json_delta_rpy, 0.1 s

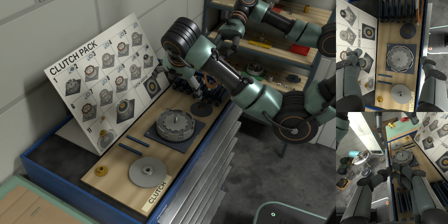R 502 -3 194, 9 90 -42, 94 -21 -27, 0, tips 0 -8 145, 12 7 146, -12 7 146. L 573 180 190, 18 -42 -89, -96 11 -24, 126, tips 0 73 145, 12 -72 147, -12 -72 146. Base. Camera 302 886 757, 29 -69 -67, -92 -40 1

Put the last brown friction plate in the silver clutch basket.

{"right": {"position": {"x": 9.0, "y": 1.7, "z": 0.8}, "rotation": {"roll": -0.9, "pitch": 5.9, "yaw": -1.6}}, "left": {"position": {"x": 0.6, "y": -5.3, "z": 4.0}, "rotation": {"roll": -1.4, "pitch": -0.5, "yaw": 0.1}}}
